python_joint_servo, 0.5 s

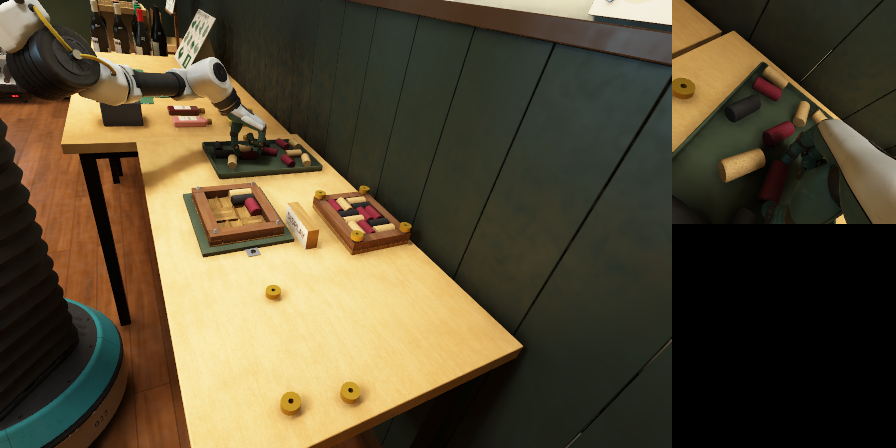R joints 8 27 72 -2 -56 52, 448 -513 30, 0 0 -100, 65 -76 0, 28, tips 15 17 124, 15 75 126, 6 44 73, -10 41 64, -22 39 58. Torso joints 442. Base. Camera -444 -896 430, 84 10 -53, 21 -97 15
arm.servo_j([0.142, 0.469, 1.253, -0.033, -0.976, 0.915])
arm.gripper.move(0.028)
arm.move_thumb(0.015, 0.017, 0.124)
arm.move_index(0.015, 0.075, 0.126)
arm.move_middle(0.006, 0.044, 0.073)
arm.move_ring(-0.010, 0.041, 0.064)
arm.move_little(-0.022, 0.039, 0.058)
torso.move(0.442)
base.move(0.000, 0.000, 0.000)

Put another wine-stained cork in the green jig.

arm.servo_j([0.043, 0.553, 1.492, 0.000, -1.245, 1.133])
arm.gripper.move(0.012)
arm.move_thumb(0.016, 0.039, 0.120)
arm.move_index(0.017, 0.054, 0.121)
arm.move_middle(0.006, 0.044, 0.067)
arm.move_ring(-0.010, 0.041, 0.059)
arm.move_little(-0.021, 0.040, 0.054)
